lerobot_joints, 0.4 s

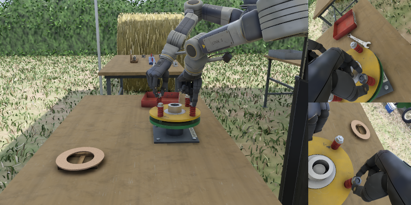R joints 34 98 -114 99 71 -32 36, 503 -57 157, 0 0 -100, 75 67 0, 6, tips 15 32 124, 16 62 125, 6 44 67, -10 42 60, -22 41 54. L joints 46 89 -107 108 105 -42 -36, 385 62 155, 0 0 -100, -6 100 0, 15, tips 15 -26 124, 16 -68 125, 6 -43 73, -10 -41 65, -22 -39 59. Torso joints 642. Base. Camera 551 992 424, -2 -96 -28, -100 3 -1
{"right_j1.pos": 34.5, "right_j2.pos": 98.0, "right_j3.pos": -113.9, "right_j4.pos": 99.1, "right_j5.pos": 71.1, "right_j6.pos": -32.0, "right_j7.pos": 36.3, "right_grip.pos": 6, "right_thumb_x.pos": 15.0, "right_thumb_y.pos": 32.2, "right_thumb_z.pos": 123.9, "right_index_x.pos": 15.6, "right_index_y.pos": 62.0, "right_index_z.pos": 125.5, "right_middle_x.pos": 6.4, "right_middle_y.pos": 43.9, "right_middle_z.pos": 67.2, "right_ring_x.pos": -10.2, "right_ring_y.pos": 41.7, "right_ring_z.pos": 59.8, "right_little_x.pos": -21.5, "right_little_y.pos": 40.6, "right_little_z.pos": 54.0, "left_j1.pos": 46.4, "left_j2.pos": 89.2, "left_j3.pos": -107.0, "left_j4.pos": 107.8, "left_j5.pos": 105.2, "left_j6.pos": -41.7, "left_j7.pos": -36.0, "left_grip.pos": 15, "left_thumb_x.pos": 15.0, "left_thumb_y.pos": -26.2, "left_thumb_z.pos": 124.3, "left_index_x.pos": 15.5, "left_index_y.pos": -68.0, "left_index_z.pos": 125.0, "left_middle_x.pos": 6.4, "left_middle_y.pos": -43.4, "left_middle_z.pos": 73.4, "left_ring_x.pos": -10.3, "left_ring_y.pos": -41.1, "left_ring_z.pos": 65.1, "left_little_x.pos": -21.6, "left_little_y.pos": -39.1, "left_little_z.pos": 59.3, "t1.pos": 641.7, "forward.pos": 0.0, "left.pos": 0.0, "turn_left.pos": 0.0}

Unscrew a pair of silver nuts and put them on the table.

{"right_j1.pos": 37.6, "right_j2.pos": 89.0, "right_j3.pos": -105.0, "right_j4.pos": 90.0, "right_j5.pos": 100.5, "right_j6.pos": -39.4, "right_j7.pos": -19.9, "right_grip.pos": 0, "right_thumb_x.pos": 15.5, "right_thumb_y.pos": 40.9, "right_thumb_z.pos": 121.7, "right_index_x.pos": 17.3, "right_index_y.pos": 51.1, "right_index_z.pos": 122.4, "right_middle_x.pos": 6.4, "right_middle_y.pos": 43.9, "right_middle_z.pos": 66.8, "right_ring_x.pos": -10.5, "right_ring_y.pos": 42.0, "right_ring_z.pos": 59.4, "right_little_x.pos": -21.2, "right_little_y.pos": 40.8, "right_little_z.pos": 53.6, "left_j1.pos": 41.0, "left_j2.pos": 84.4, "left_j3.pos": -101.5, "left_j4.pos": 97.1, "left_j5.pos": 116.7, "left_j6.pos": -59.8, "left_j7.pos": -65.3, "left_grip.pos": 15, "left_thumb_x.pos": 15.0, "left_thumb_y.pos": -25.6, "left_thumb_z.pos": 124.3, "left_index_x.pos": 15.4, "left_index_y.pos": -68.4, "left_index_z.pos": 125.1, "left_middle_x.pos": 5.7, "left_middle_y.pos": -43.5, "left_middle_z.pos": 73.5, "left_ring_x.pos": -10.3, "left_ring_y.pos": -40.1, "left_ring_z.pos": 65.7, "left_little_x.pos": -21.4, "left_little_y.pos": -39.2, "left_little_z.pos": 59.3, "t1.pos": 641.3, "forward.pos": 0.0, "left.pos": 0.1, "turn_left.pos": 0.0}
